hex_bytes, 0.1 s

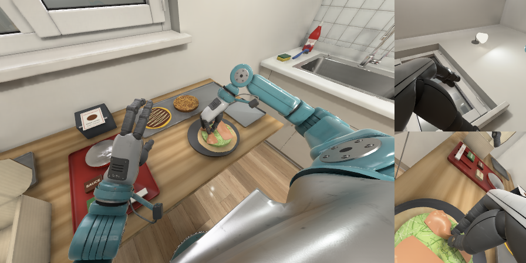R 51 393 350, 1 100 -1, -90 0 -43, 0, tips 15 37 125, 17 52 126, 7 45 62. L -120 234 225, 10 20 97, -14 97 -18, 96, tips 15 12 123, 21 -106 124, 4 -106 125. Base. Head -34 49. Camera 444, 0 75 66, 100 0 0

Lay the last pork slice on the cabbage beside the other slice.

7F87FD7F6800800800FFF800800800800800800800800800800800800800800800000800800800800800800800800800800800800800800
